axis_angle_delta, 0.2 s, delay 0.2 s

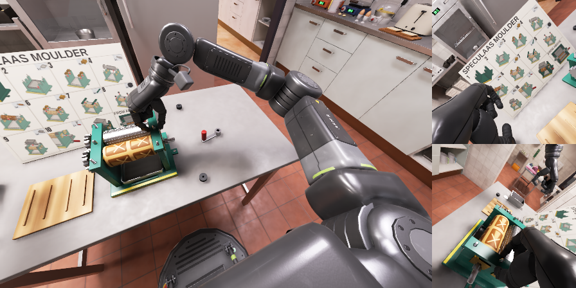R 472 -1 950, -2 1 -100, 1 100 1, 9, tips 16 30 124, 15 64 125, 7 45 62, -10 43 56, -22 41 51. L 512 378 1013, 0 0 -100, -98 19 0, 17, tips 17 -24 106, 17 -69 107, 6 -44 74, -10 -40 66, -21 -40 59. Base. Camera 141 -31 1265, 53 -29 -80, -40 -91 6

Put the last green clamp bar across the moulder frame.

right position: -0.1 -0.2 -0.2; rotation: -0.53 -0.85 0.05 0.5; gripper: 0.0; thumb: 0.2 1.7 -0.5; index: 0.3 -1.7 -0.6; middle: 0.0 0.0 0.0; ring: 0.0 0.0 0.0; little: 0.1 -0.1 0.1
left position: 0.0 0.0 0.0; gripper: 1.8; thumb: 0.0 0.0 0.0; index: 0.0 0.0 0.0; middle: 0.0 0.0 0.0; ring: 0.0 0.0 0.0; little: -0.1 0.0 -0.1
base: 0.0 0.0 0.0
